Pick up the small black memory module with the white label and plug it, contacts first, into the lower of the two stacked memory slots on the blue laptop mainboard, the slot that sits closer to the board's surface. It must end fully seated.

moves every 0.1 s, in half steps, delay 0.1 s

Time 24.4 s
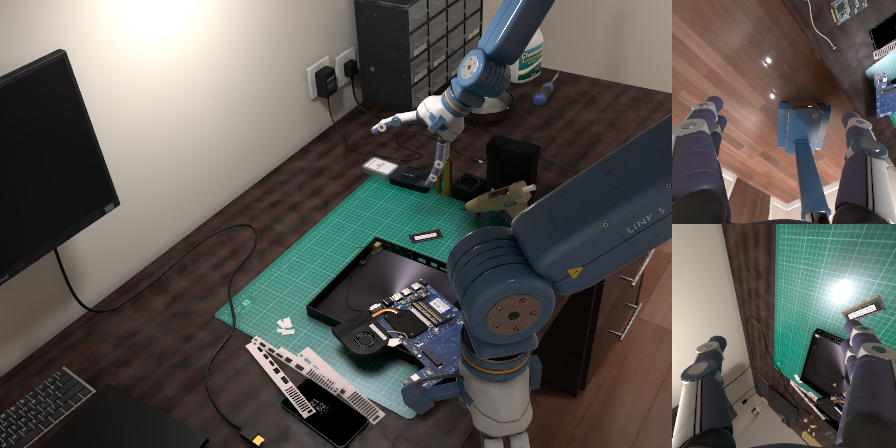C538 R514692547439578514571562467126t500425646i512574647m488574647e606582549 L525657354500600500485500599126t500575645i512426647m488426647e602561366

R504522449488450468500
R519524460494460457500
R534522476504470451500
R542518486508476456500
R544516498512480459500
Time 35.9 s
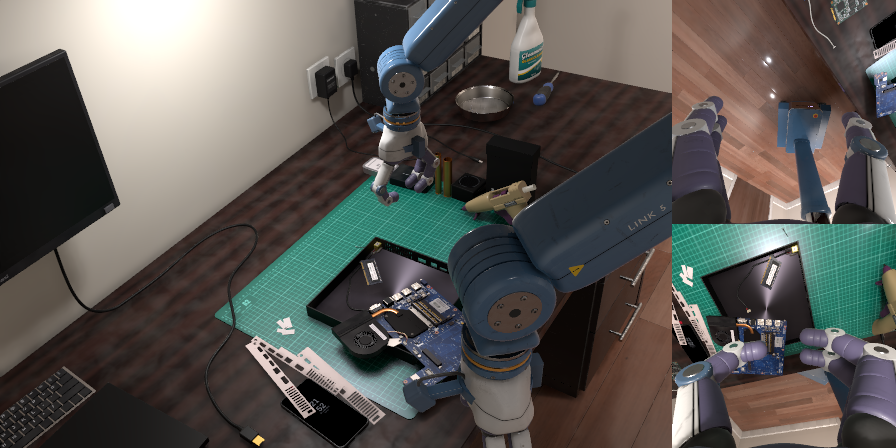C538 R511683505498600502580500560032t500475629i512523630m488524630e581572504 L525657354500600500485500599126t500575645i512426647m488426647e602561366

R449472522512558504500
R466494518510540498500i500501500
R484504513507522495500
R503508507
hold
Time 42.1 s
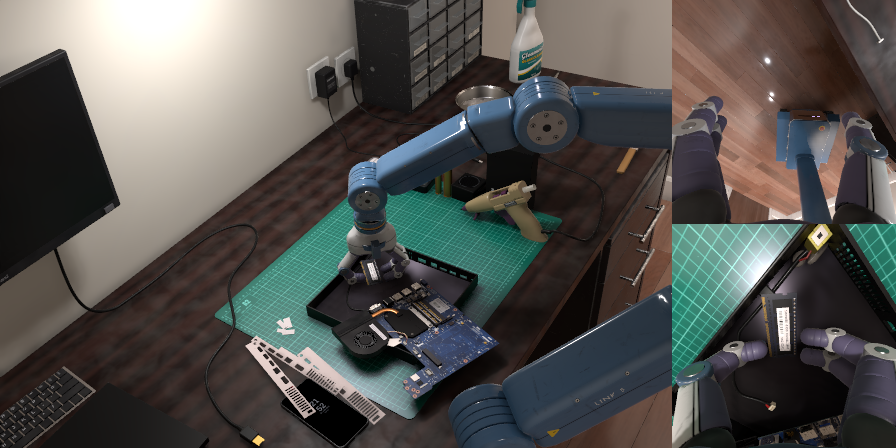C538 R496737510498600509598500520033t500475629i512524630m488524631e574643498 L525706354500600500485500599126t500575645i512426647m488426647e602612366

R523508499
hold
R526506501
Rm500500501
hold
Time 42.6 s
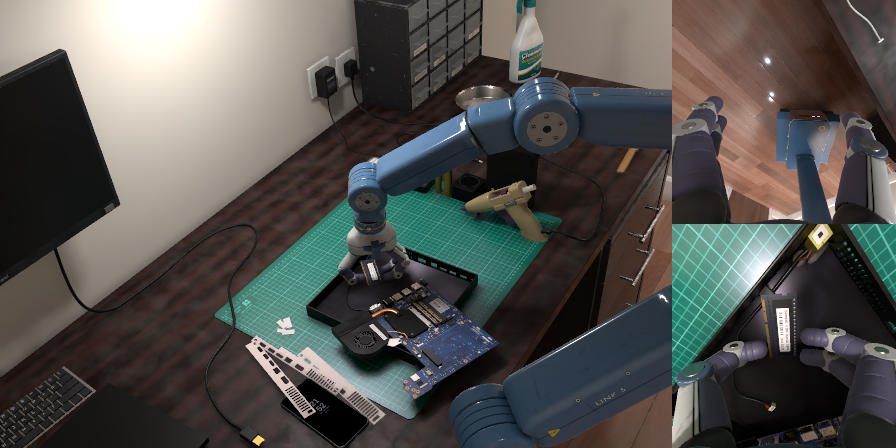C538 R496737510498600508598500520032t500475629i512524630m488524630e574644498 L525706354500600500485500599126t500575645i512426647m488426647e602612366

Rt500505500i500495500m500496501
hold
R523508499i500495500m500496500
Rt500503500i500495500m500495500
Rt500498500i500499500m500500501
Rt500500499i500498499m500499500
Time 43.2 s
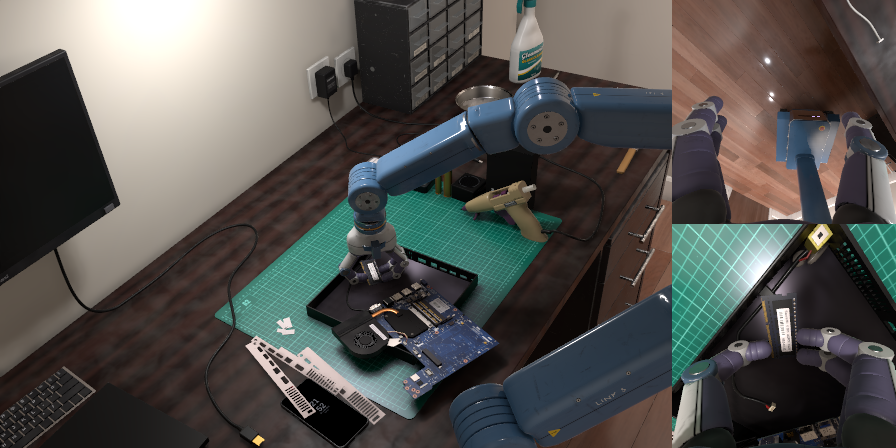C538 R496737510498600509598500520024t500479630i512520631m488520630e574644498 L525706354500600500485500599126t500575645i512426647m488426647e602612366

Rt500501498m500498499
Rt500503499i500497499m500497499
hold
hold
R526506501
hold
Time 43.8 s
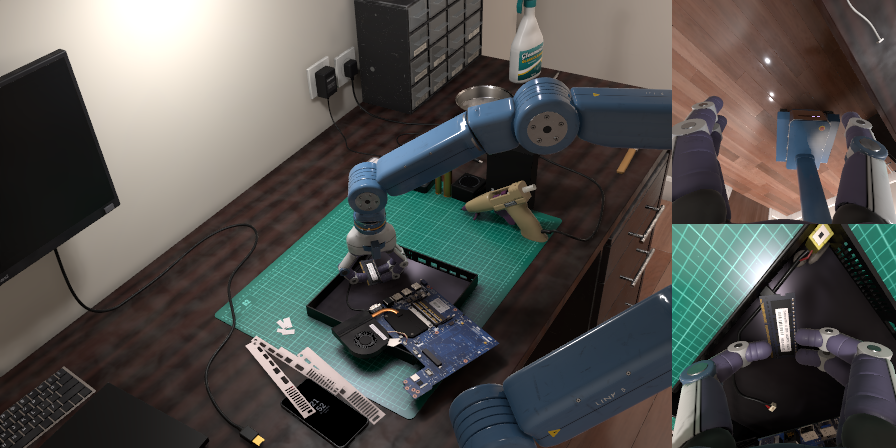C538 R496737510498600509598500520023t500479629i512519630m488519630e574644498 L525706354500600500485500599126t500575645i512426647m488426647e602612366

R529504497500498496500
R533502496499494498500
R535500495497484499500
R535496495497472499500
R533498496497466497500
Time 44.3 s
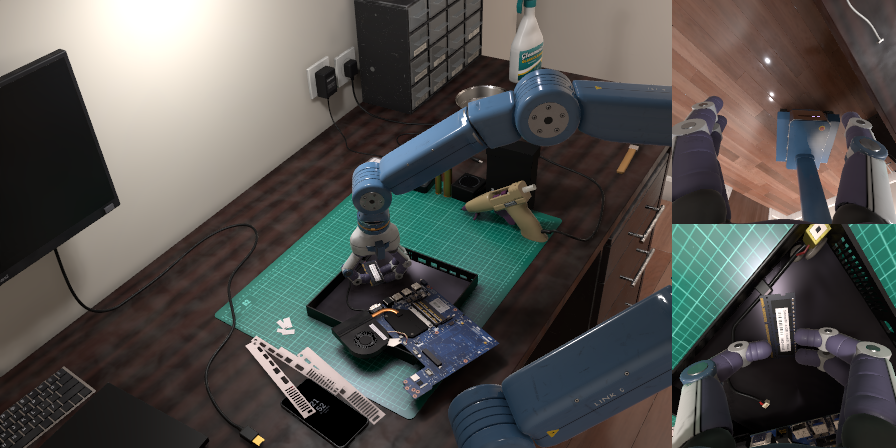C538 R498737509497600508597501526023t500479629i512518630m488519630e575639499 L525706354500600500485500599126t500575645i512426647m488426647e602612366

R532500498497464497500
R526498501497466497500
R524496501497466499500
R523498499497464499500
R525498499497466497500
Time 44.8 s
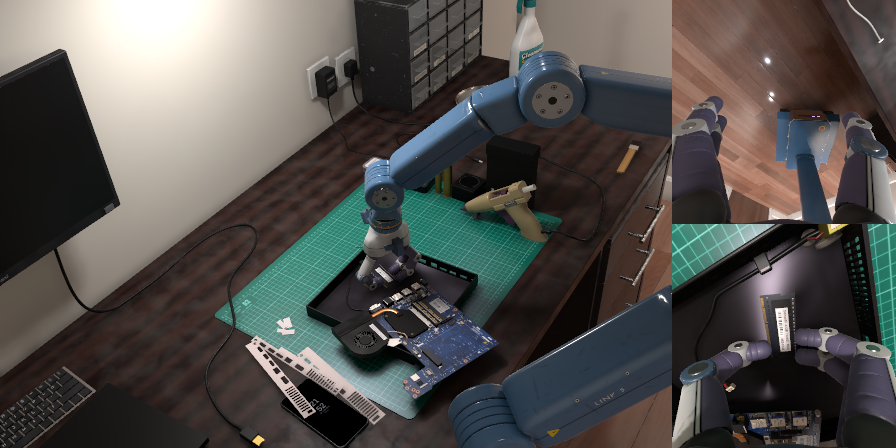C538 R503737507497600504583500556023t500479629i512518630m488519630e576633501 L525706354500600500485500599126t500575645i512426647m488426647e602612366

R524498501497474497500
R520498503499480498500
R516498502499486498500
R513498501500492500500
hold
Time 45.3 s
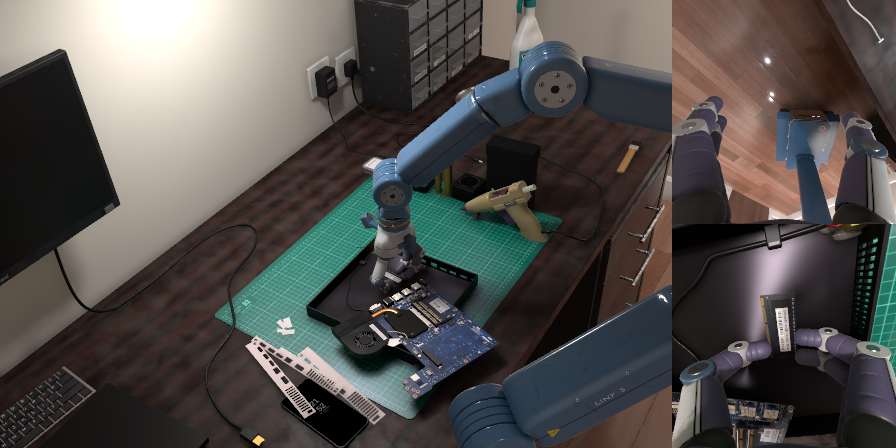C538 R507738507499600501568500574023t500479629i512518630m488519630e578630503 L525706354500600500485500599126t500575645i512426647m488426647e602612366

R508498503
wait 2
Ri500499500
Rt500501500i500499500m500499500
Rt500498500i500502500m500502500
Rt500495500i500505500m500505500
Rt500489501i500513500m500512500
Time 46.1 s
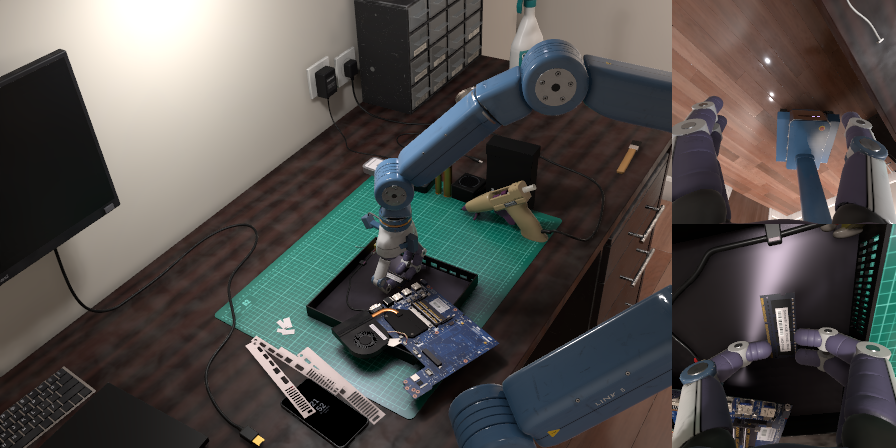C538 R508737507499600501567500574023t500479629i512518630m488519630e578630503 L525706354500600500485500599126t500575645i512426647m488426647e602612366

R506496504500500500500t500483507i500517508m500516508
Rt500478511
Rt500481509i500510507m500510507
R508508503t500487505i500511506m500511507
Rt500492502i500510505m500510505
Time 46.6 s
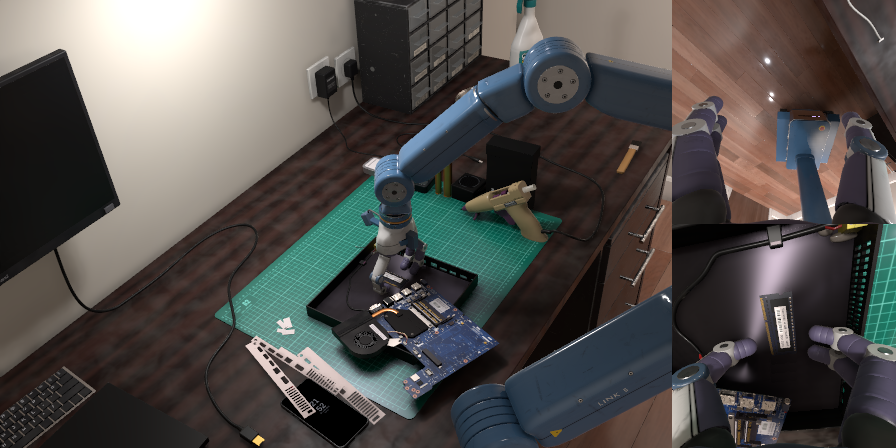C538 R508736507498600500567501575057t500461637i512534637m488534637e578629503 L526706354500600500485500599126t500575645i512426647m488426647e602612366

Ri500509504m500510504
Rt500501498i500509503
Rt500505496m500509503
Rt500506496m500509503
Rt500504501i500508502
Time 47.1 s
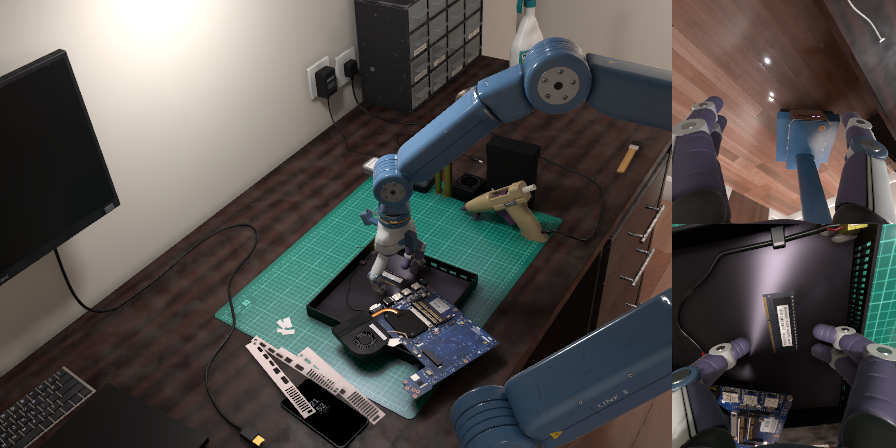C538 R507735506499600501567500575064t500457637i512538640m488537640e578629503 L525706354500600500485500599126t500575645i512426647m488426647e602612366

R509514507m500510503
R509508505t500500503m500510502
R509500505i500507501m500510502
R509486505498488501500m500509501
R507468508498464501500i500502500
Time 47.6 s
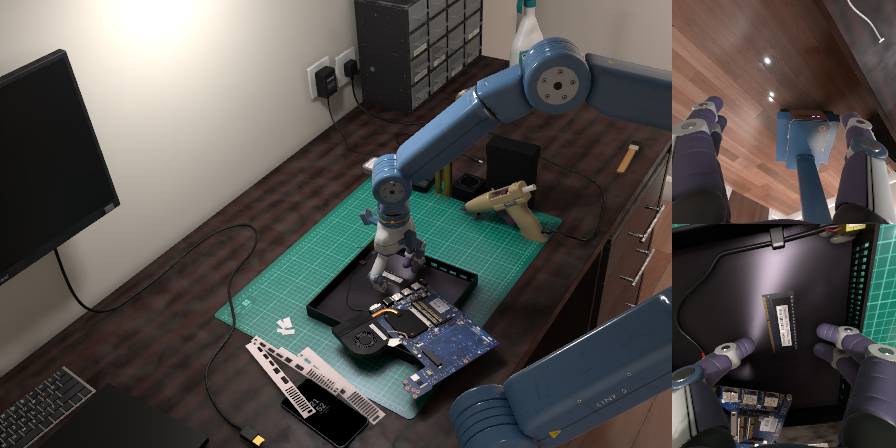C538 R507735506500600501567499575066t500460638i512543641m488542641e578629503 L525706354500600500485500599126t500575645i512426647m488426647e602612366

R507460508499444503500i500498499m500497499
R507468508500432500500i500494498m500493498
R506480509500428500500m500493498
R504486511500426500500i500496499m500495499
R505488513500426500500
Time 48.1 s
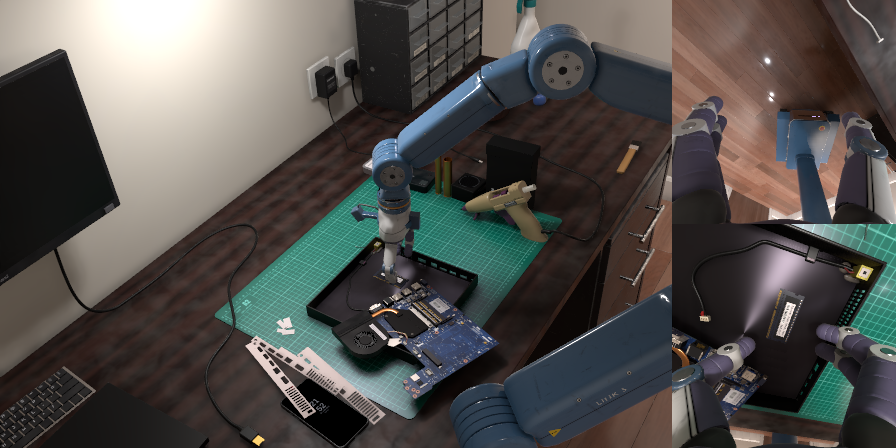C538 R508728508499600500522500598064t500460639i512541640m488541640e580624505 L525706354500600500485500599126t500575645i512426647m488426647e602612366

R506488515500426500500
R506492515502424499500
R507498517502424499500
R506504515502432499500
R504508511500448500500
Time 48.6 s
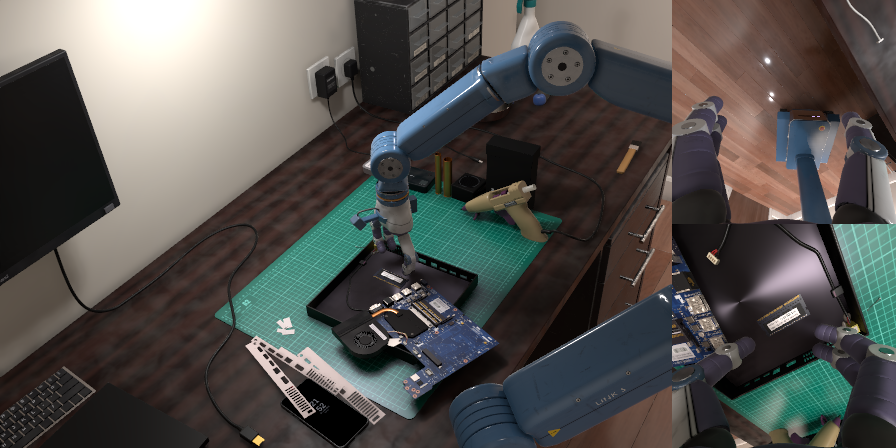C538 R507726511500600500453500588062t500460638i512539640m488539640e581624507 L525706354500600500485500599126t500575645i512426647m488426647e602612366

R506510509500464500500
R507510506500480500500
R508506503501492502500
R508502503
hold
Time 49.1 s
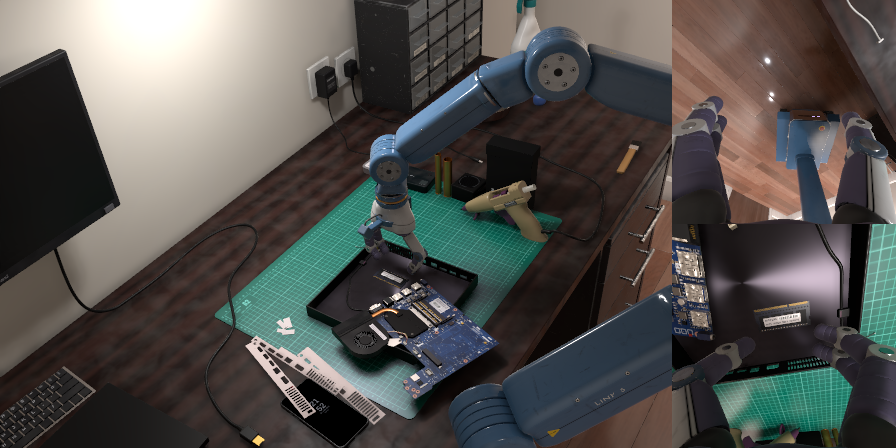C538 R507729512500600500428500570062t500460638i512539640m488539640e580626507 L525706354500600500485500599126t500575645i512426647m488426647e602612366

hold
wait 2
R505508502502500499500
R504518500
R504518500
R507514502500498500500
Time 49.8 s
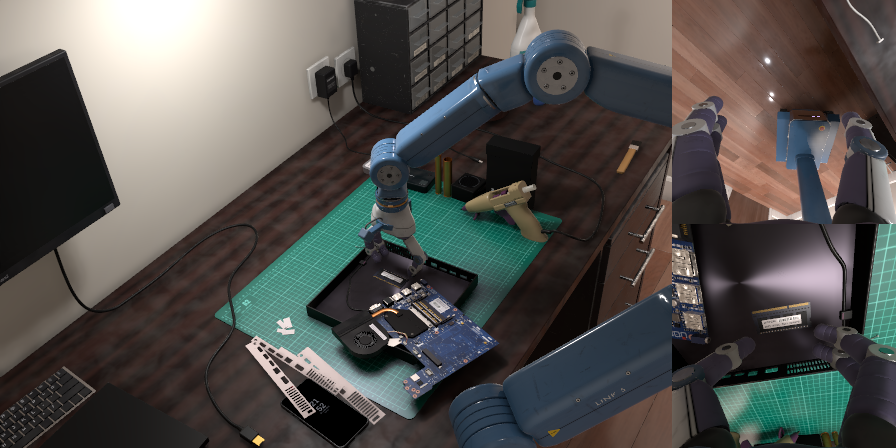C538 R507731512500600500428500570062t500460638i512539640m488539640e579628507 L525706354500600500485500599126t500575645i512426647m488426647e602612366

hold
hold
hold
R508498503
R508502503
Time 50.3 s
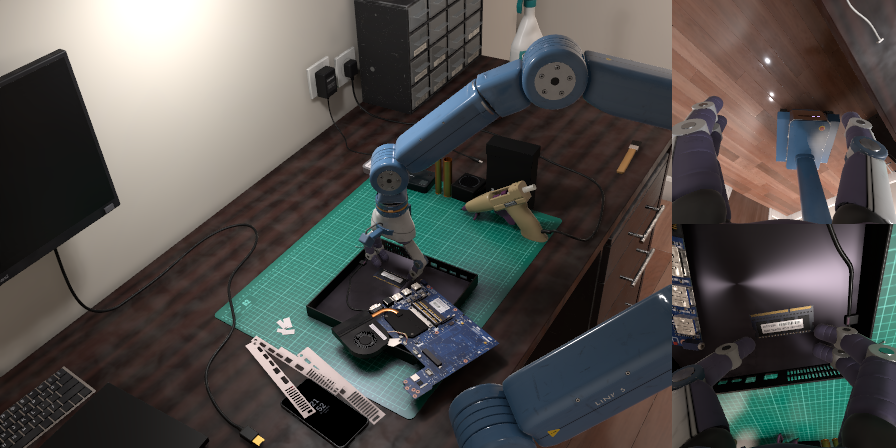C538 R507734512500600500427500569062t500460638i512539640m488539640e579629506 L525706354500600500485500599126t500575645i512426647m488426647e602612366

R505504502
R505504502
R508502503
R508496503
hold
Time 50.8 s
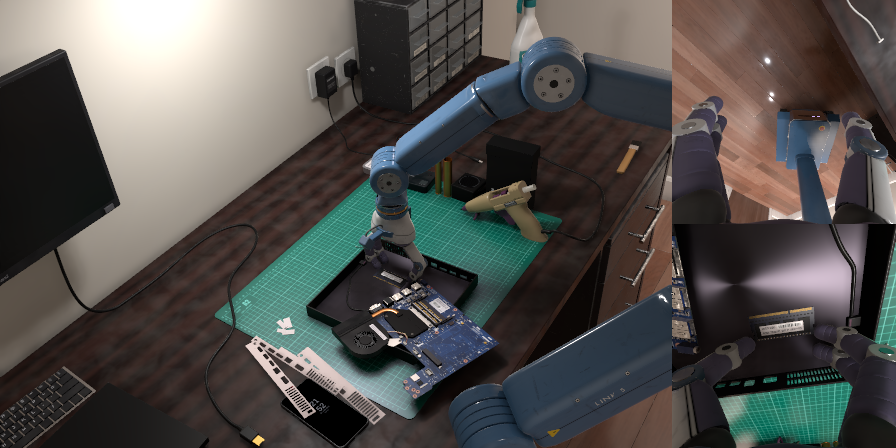C538 R507735512500600500427500569062t500460638i512539640m488539640e578630506 L525706354500600500485500599126t500575645i512426647m488426647e602612366

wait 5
R507500502
R507504502
hold
hold
hold
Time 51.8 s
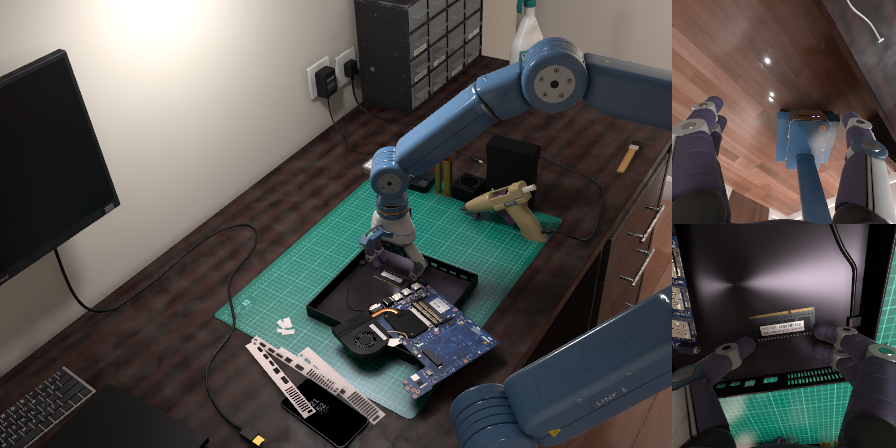C538 R507735512500600500428500569062t500460638i512539640m488539640e578630506 L525706354500600500485500599126t500575645i512426647m488426647e602612366

R508506503t500504495i500495493m500495493
R508508503t500505494
R506506504i500495493m500495493
Rt500503497i500495496m500496496
Rt500502500i500499500m500500501
Rt500501504i500497500m500499501
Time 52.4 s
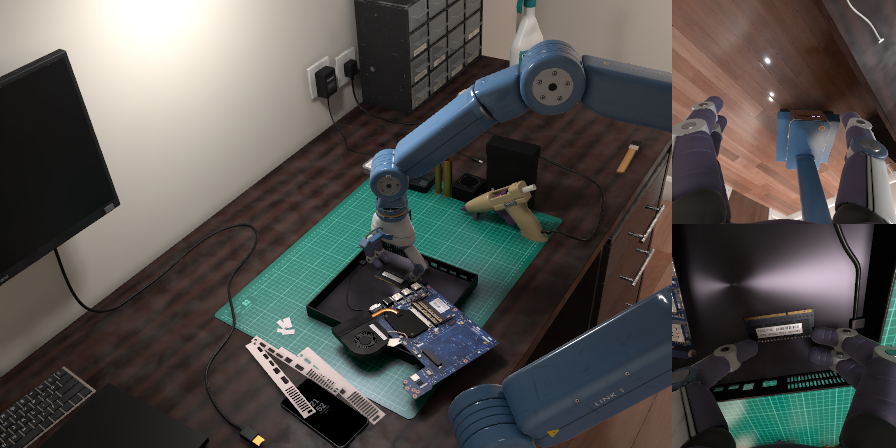C538 R507736512500600500428500569053t500464632i512534632m488532632e578631506 L525706354500600500485500599126t500575645i512426647m488426647e602612366

Rt500505502i500494498m500497499
Rt500506500i500492497m500495497
R506502504502502499500t500507498
Rt500508496i500491497m500496498
hold
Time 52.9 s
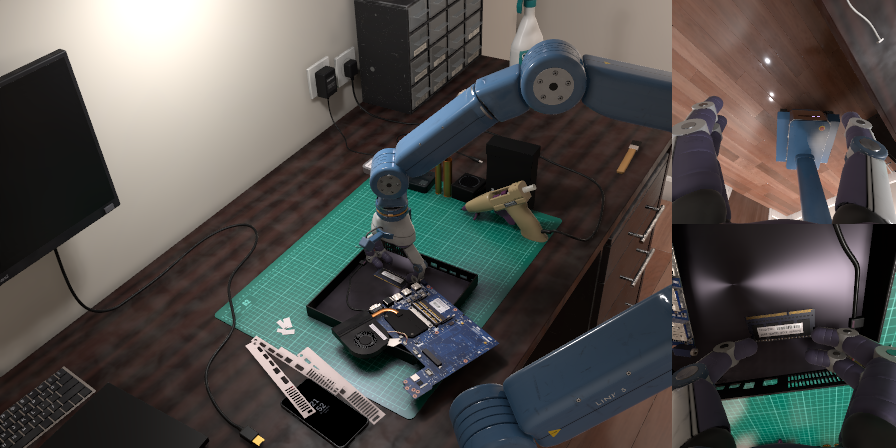C538 R507736512500600500428500569052t500463635i512535632m488528630e578631506 L525706354500600500485500599126t500575645i512426647m488426647e602612366

hold
R508494503
R508488503
R507480502
R507476502
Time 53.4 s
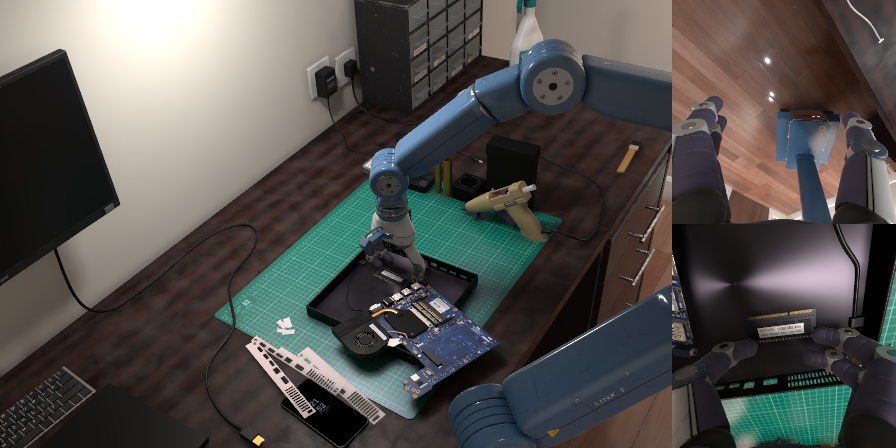C538 R507736512500600500428500569050t500464633i512536632m488526629e578631506 L525706354500600500485500599126t500575645i512426647m488426647e602612366

R508476503
R508480503
R505484502
R507490502
R508494503
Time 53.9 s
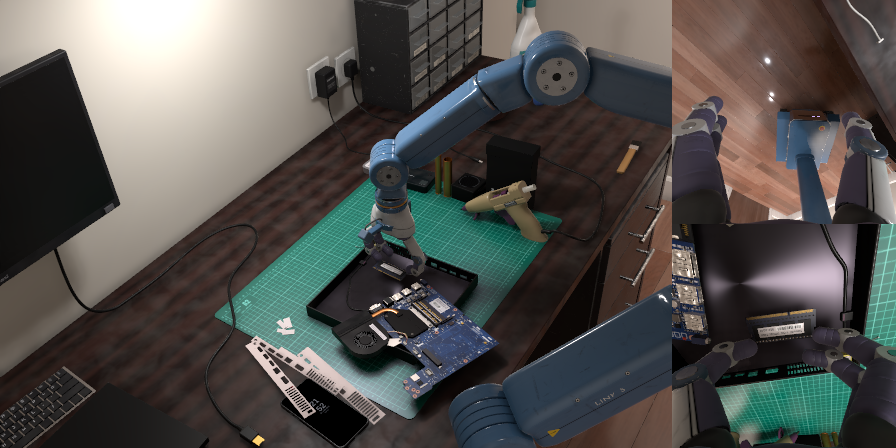C538 R507731512500600500428500569050t500464633i512536632m488526629e579628507 L525706354500600500485500599126t500575645i512426647m488426647e602612366

hold
hold
hold
R507492502
R507486502
R507480502
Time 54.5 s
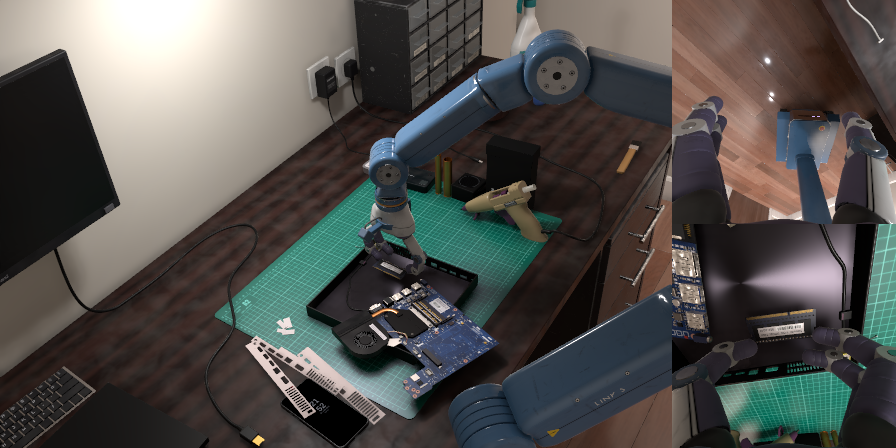C538 R507730512500600500428500569050t500464633i512536632m488526629e579627507 L525706354500600500485500599126t500575645i512426647m488426647e602612366

R508470503
R509452501502502499500
R514436492503506497500
R533432470506512493500
R551442448510520487500
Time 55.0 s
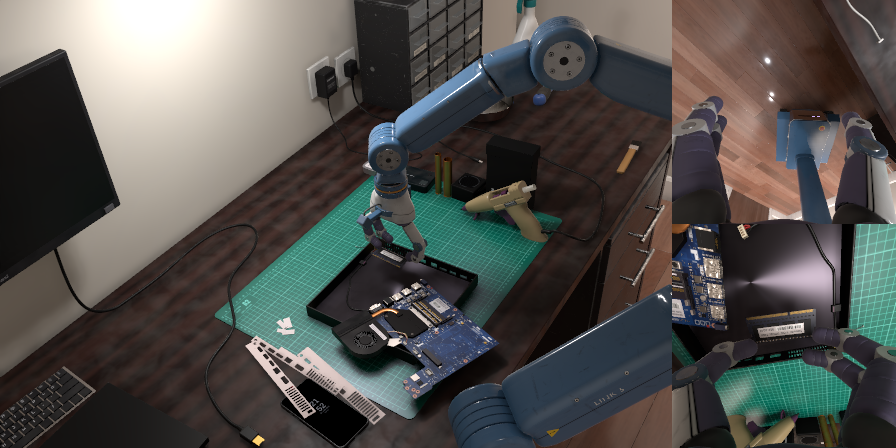C538 R508720511501600501429500570050t500464633i512536632m488526629e582621507 L525706354501600500485500599126t500575645i512426647m488426647e602612366

R562466433515526483500
R566494427516526481500
R566516427512526480500
R564528428510524481500
R552534441508518486500
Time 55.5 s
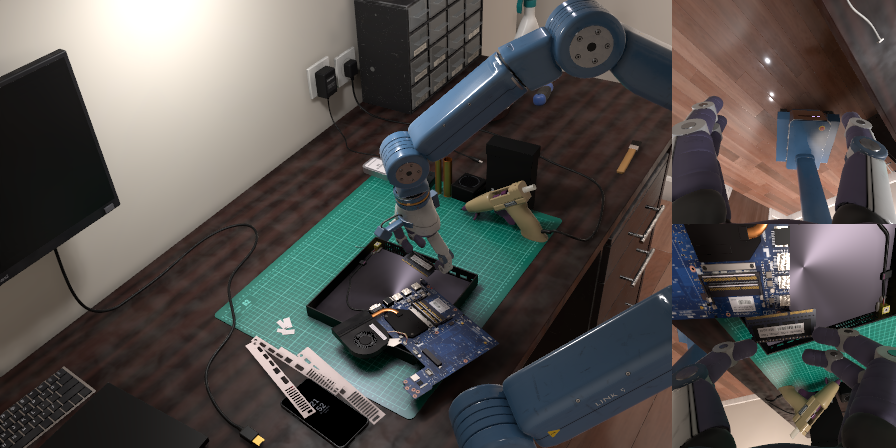C538 R523714494516598511445500584050t500464633i512536632m488526629e585611493 L525706354500600500485500599126t500575645i512426647m488426647e602612366

R535532458503510492500
R519526477
R509520490
hold
hold
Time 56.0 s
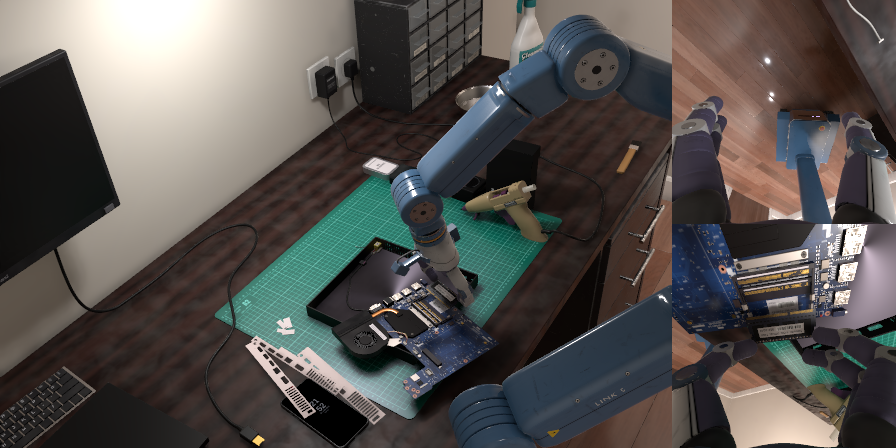C538 R530722484524596513453500588050t500464633i512536632m488526629e583613484 L525706354500600500485500599126t500575645i512426647m488426647e602612366

hold
hold
hold
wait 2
R508508503
R510516505
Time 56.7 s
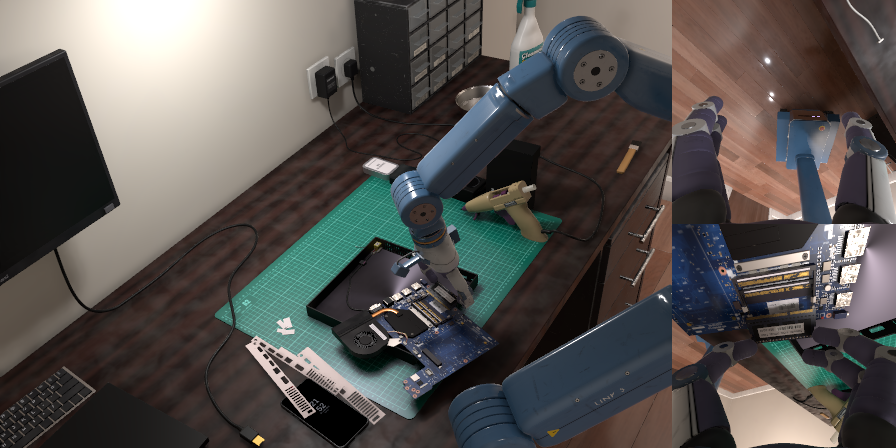C538 R530723484524596512453500588050t500464633i512536632m488526629e583614484 L525706354500600500485500599126t500575645i512426647m488426647e602612366

R508516503
R505510502
R502504499
R499500498
R497498497
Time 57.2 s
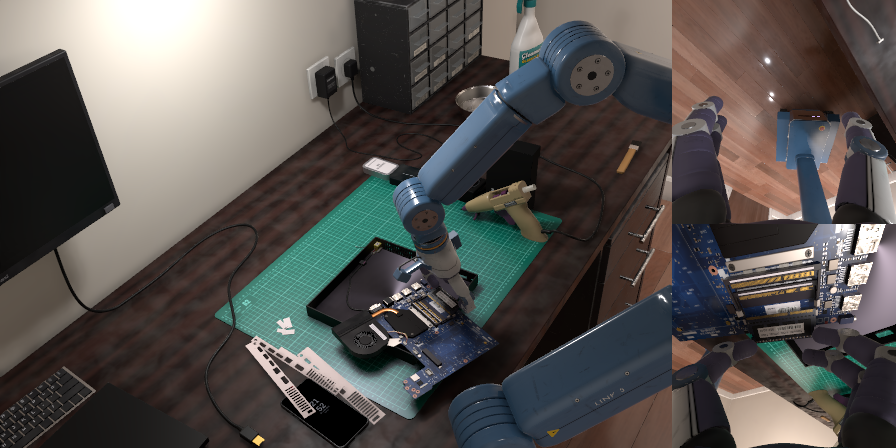C538 R531726484524596512453500588050t500464633i512536632m488526629e582615485 L525706354500600500485500599126t500575645i512426647m488426647e602612366

R496498495
R496500495
R496500495
R496498495
R499498496
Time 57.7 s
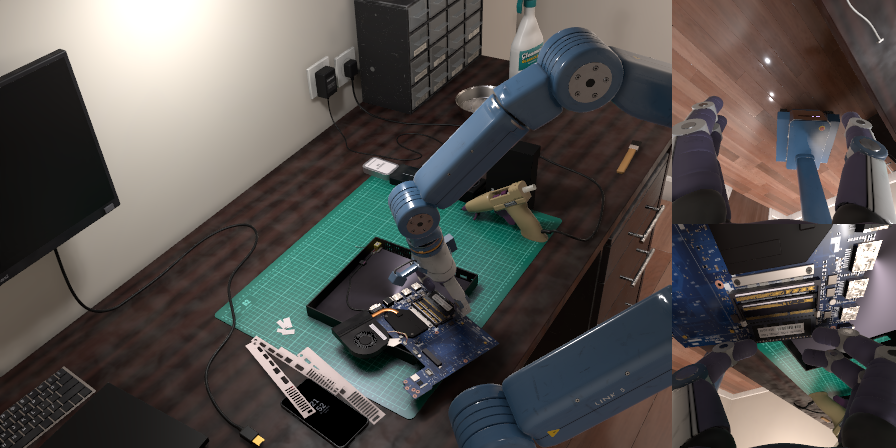C538 R529727482524596513453500588050t500464633i512536632m488526629e581617483 L525706354500600500485500599126t500575645i512426647m488426647e602612366

hold
R503498501
R501498502
hold
hold
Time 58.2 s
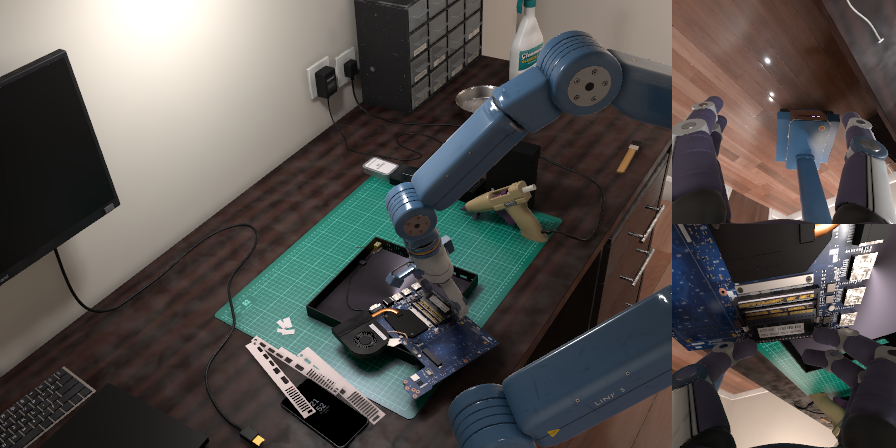C538 R528727482524596512453500588050t500464633i512536632m488526629e581618483 L525706354500600500485500599126t500575645i512426647m488426647e602612366

R504498500
R504498499
hold
hold
R503498501
R502498499
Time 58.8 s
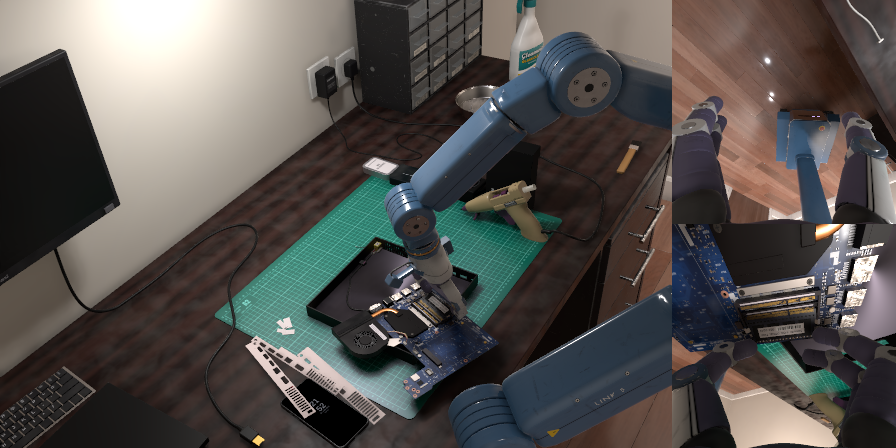C538 R527727482524596512453500588050t500464633i512536632m488526629e581619482 L525706354500600500485500599126t500575645i512426647m488426647e602612366

R502498499
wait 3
Rt500507498i500490498m500501501
Rt500504500i500495502m500505505
Rt500501502i500500505m500509508
R503496501t500499503i500502505m500510507
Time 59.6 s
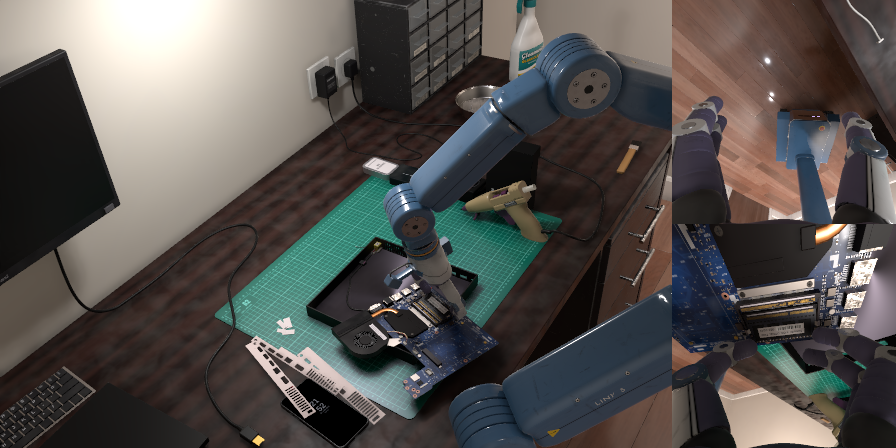C538 R527727481524596512453500588051t500464633i512536633m488527631e580619482 L525706354500600500485500599126t500575645i512426647m488426647e602612366

Ri500502504
Rt500498500i500503503
Ri500503503
Rt500498499i500504503
Rt500499498
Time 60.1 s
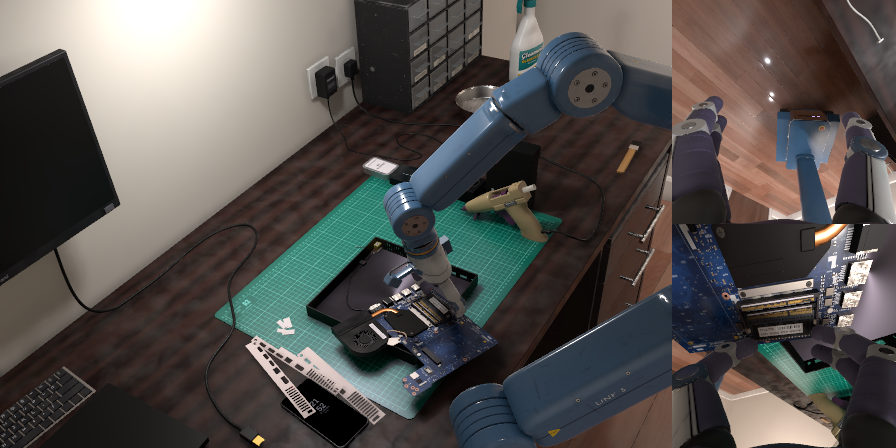C538 R527726481524596513452500588056t500463635i512536638m488537638e581619482 L525706354500600500485500599126t500575645i512426647m488426647e602612366

R504498500t500499501i500503501
R504496500t500499502
R503494501
R503492501i500502500
R503490501
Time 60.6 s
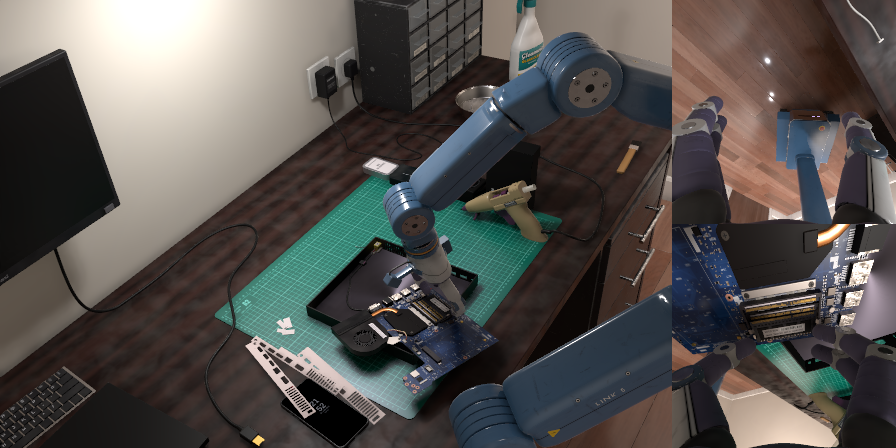C538 R527726481524596513453500588059t500461636i512538639m488537638e581619482 L525706354500600500485500599126t500575645i512426647m488426647e602612366

R498486505501500502500i500502499
R491480510503498507500i500499499
R487480516505496513500
R485486521507494517500
R483496524507494517500
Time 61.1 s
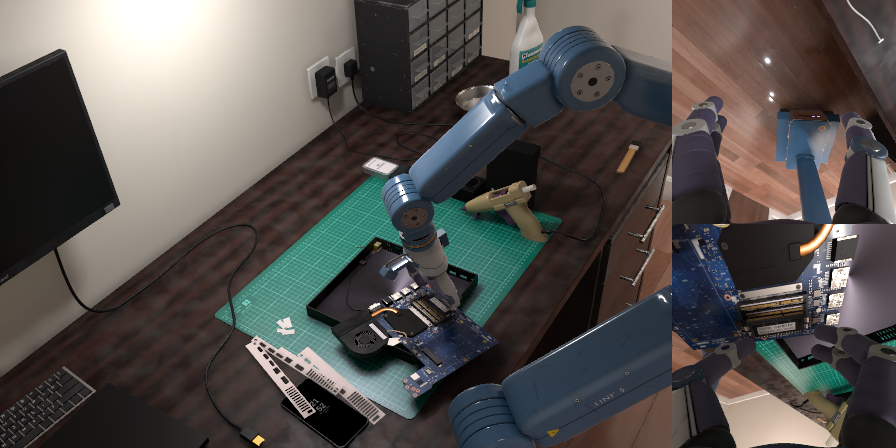C538 R524722483519597515451496587059t500462637i512538638m488537638e582616483 L525706354500600500485500599126t500575645i512426647m488426647e602612366

R486502520506494515500
R491506514504496509500
R497506508502498506500
R501506504
hold
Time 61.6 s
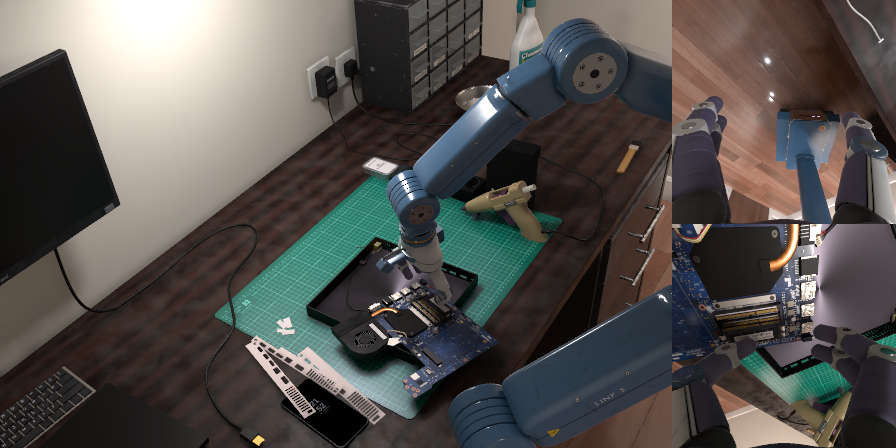C538 R520723487508598519449488585059t500462637i512538638m488537638e583614484 L525706354500600500485500599126t500575645i512426647m488426647e602612366

hold
hold
R517492495494504502500
R531488490486510501500
R535492491477516502500
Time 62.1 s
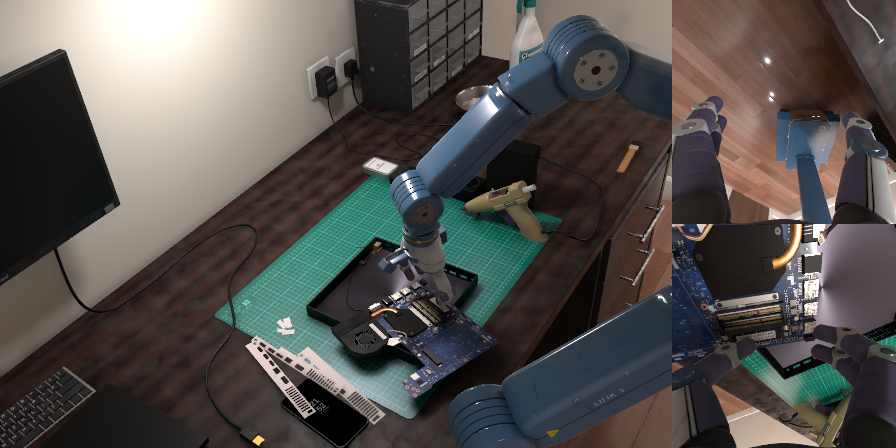C538 R521723486507598516450490586059t500462637i512538638m488537638e583613484 L525707354501600500485500599126t500575645i512426647m488426647e602612366

R534498493472516505500
R528502495474514504500
R524506495482512503500
R518510497490508502500
R512510497494504500500
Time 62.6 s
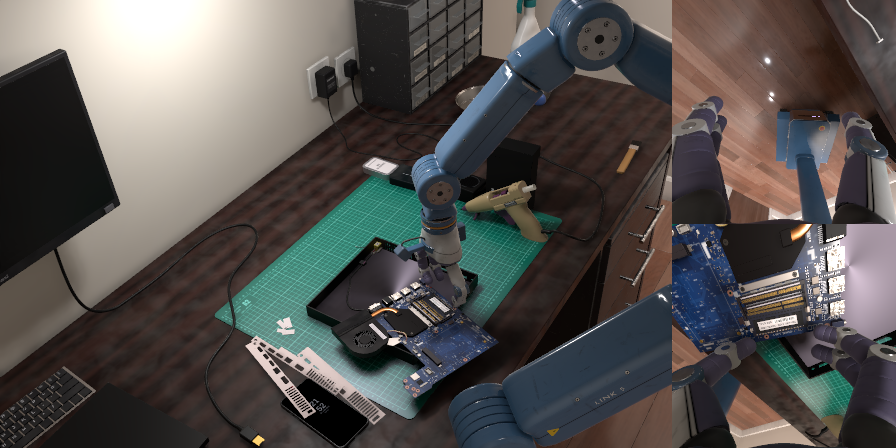C538 R528724483505600495462507592059t500462637i512538638m488537638e587608494 L525706354500600500485500599126t500575645i512426647m488426647e602612366

R509506501
hold
hold
hold
R503498501
hold
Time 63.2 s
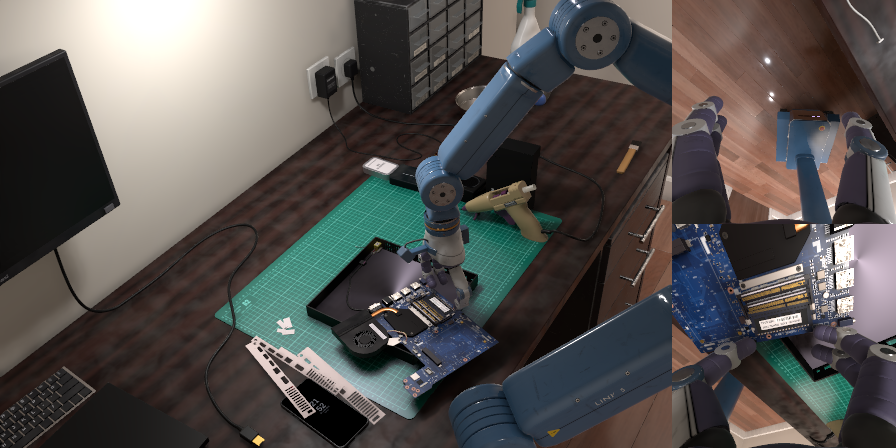C538 R529725483505600493462508592059t500462637i512538638m488537638e587608495 L525706354500600500485500599126t500575645i512426647m488426647e602612366

hold
R503500501501500502500
R502504499
R504506500503500501500
R504506500
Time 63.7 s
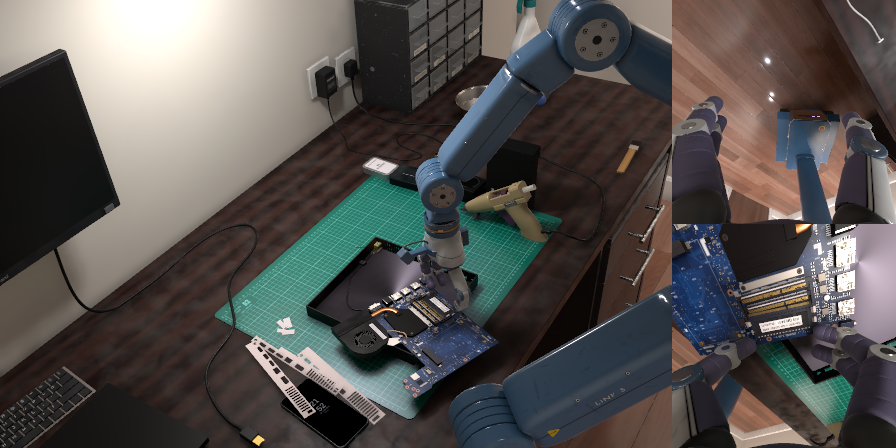C538 R529726483504600493462508592059t500462637i512538638m488537638e587608495 L525706354500600500485500599126t500575645i512426647m488426647e602612366

R504506500
R503504503
R503502503
hold
hold
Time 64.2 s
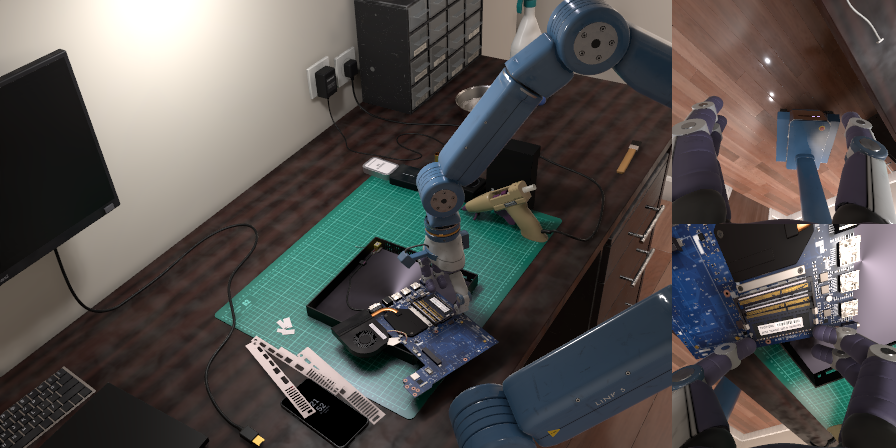C538 R529728483504600494462507592059t500462637i512538638m488537638e586609494 L525706354500600500485500599126t500575645i512426647m488426647e602612366

hold
hold
R503502503t500504495i500495493m500495493
R505504502t500505493
R505504502i500495494m500496494
Rt500501502i500499501m500501501
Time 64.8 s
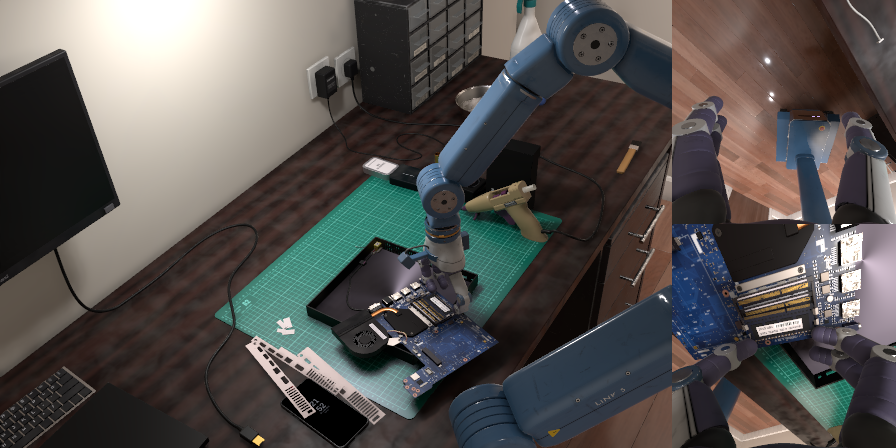C538 R529728483504600494462507592053t500464633i512535633m488533633e586609494 L525706354500600500485500599126t500575645i512426647m488426647e602612366

R503498501t500502504i500497501m500500502
Rt500505503i500495501m500498502
Ri500494500
Rt500506498i500492497m500496497
hold
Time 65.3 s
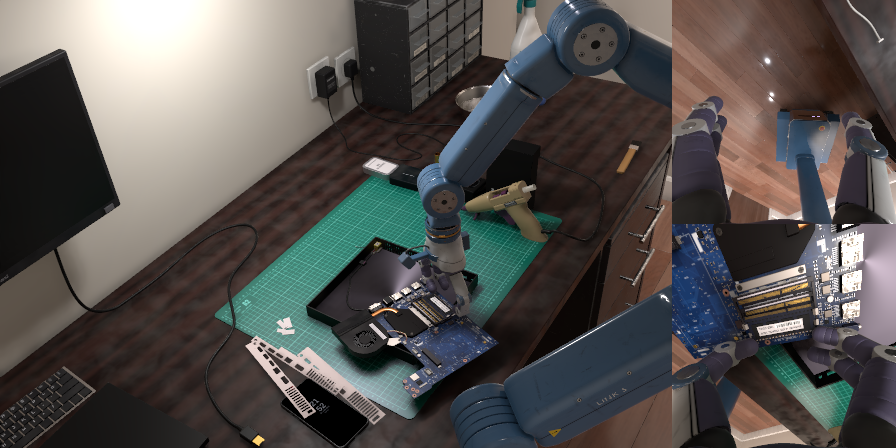C538 R529728482504600494462507592052t500464635i512536634m488531633e586610494 L525706354500600500485500599126t500575645i512426647m488426647e602612366

Rm500498498
Rt500506496i500492496m500498499
Rm500499499
hold
hold
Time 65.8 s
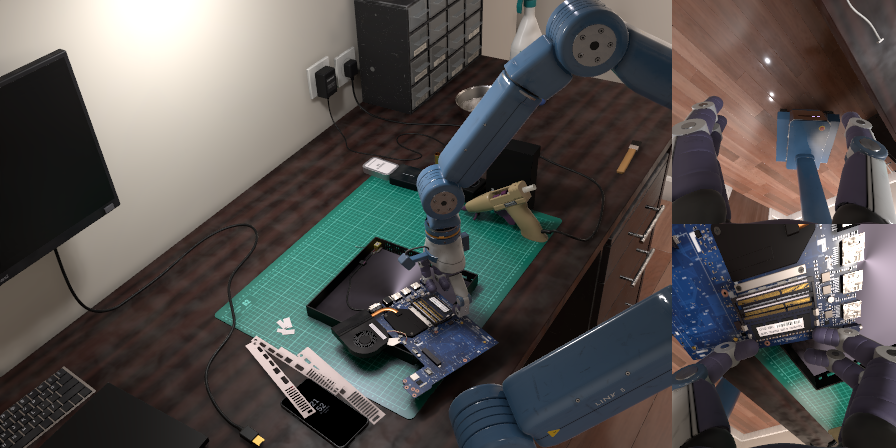C538 R529729483504600494462507592050t500465633i512536633m488527630e586610494 L525706354500600500485500599126t500575645i512426647m488426647e602612366

R503496503500500496500
R503496503503500490500
R505496502503500490500
R505496502503500490500
R506496504503500492500
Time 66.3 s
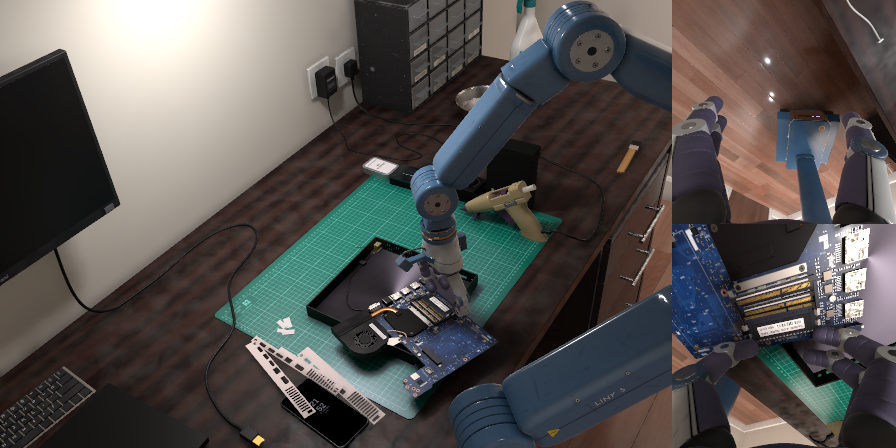C538 R529729483509599495462508592050t500465632i512536632m488527630e585611493 L525706354500600500485500599126t500575645i512426647m488426647e602612366

hold
R506496504501502497500
hold
R505498502
hold
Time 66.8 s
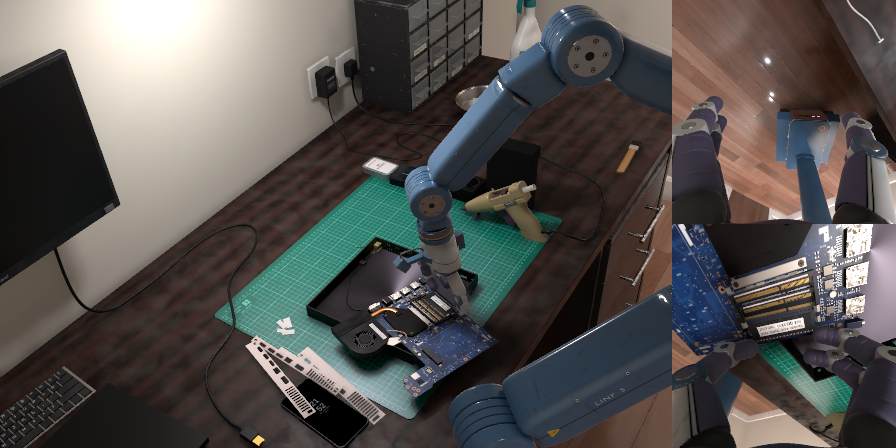C538 R530728483514599496463508593050t500465632i512536632m488527630e584613492 L525706354500600500485500599126t500575645i512426647m488426647e602612366

hold
hold
R506498504500498500500
R509498507500496500500
R512496508501496502500
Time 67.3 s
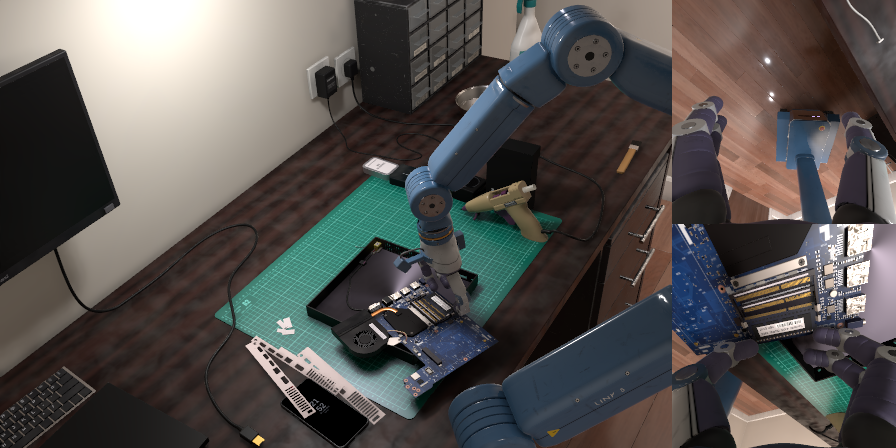C538 R530728483514599497463509592050t500465632i512536632m488527630e584612492 L525706354500600500485500599126t500575645i512426647m488426647e602612366

R512496508
R511498506502498499500
R511498506
R510498503500498500500
R509496501500498500500
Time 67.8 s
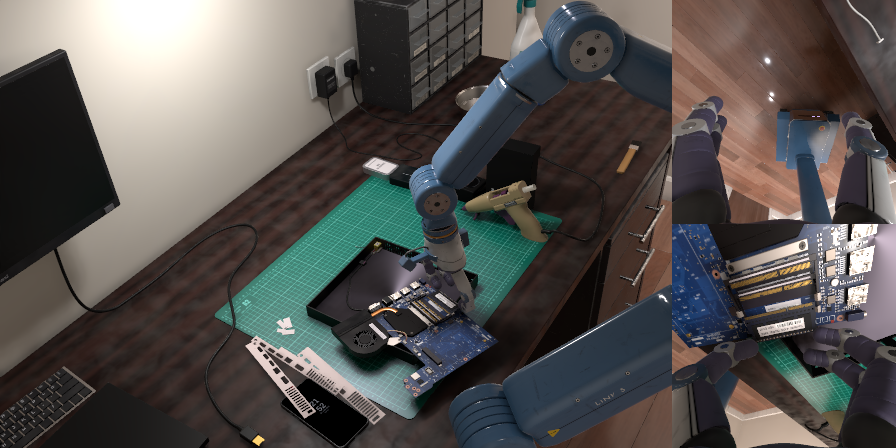C538 R532728485514599498460508591050t500465632i512536632m488527630e585611493 L525706354500600500485500599126t500575645i512426647m488426647e602612366

R506492500506498498500
R504488500512500493500
R503488501517500489500
R502488499517498489500
R501488502517498489500
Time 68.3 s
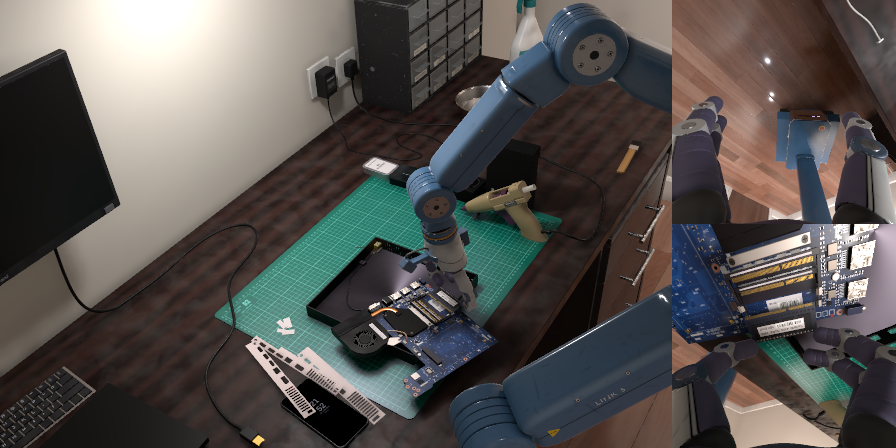C538 R533727485519598505459503591050t500465632i512536632m488527630e584612489 L525706354500600500485500599126t500575645i512426647m488426647e602612366

R501490504515498490500
R501494502509500494500
R503496501504500499500
R503496503502500499500
hold
